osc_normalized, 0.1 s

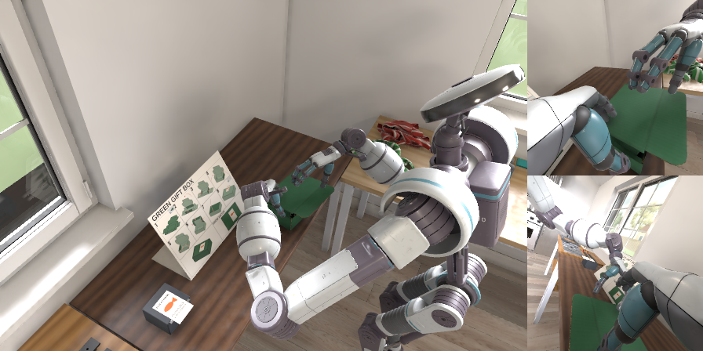R 521 -32 172, 13 45 -88, 44 77 46, 119, tips 21 -14 152, 30 130 153, 6 130 154. L 583 87 109, -30 -31 -90, -72 69 0, 85, tips 21 -5 153, 30 -110 155, 6 -110 155. Base. Camera -60 1040 1361, 44 -57 -69, -79 -62 1

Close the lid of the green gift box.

[-0.039, 0.036, 0.001, 0.029, -0.050, -0.007, -0.99, 0.000, 0.000, 0.000, 0.000, 0.000, 0.000, 0.000, 0.000, 0.000, 0.060, -0.040, 0.057, 0.025, -0.009, -0.035, -0.40, 0.000, 0.000, 0.000, 0.000, 0.000, 0.000, 0.000, 0.000, 0.000, 0.000, 0.000, 0.000]
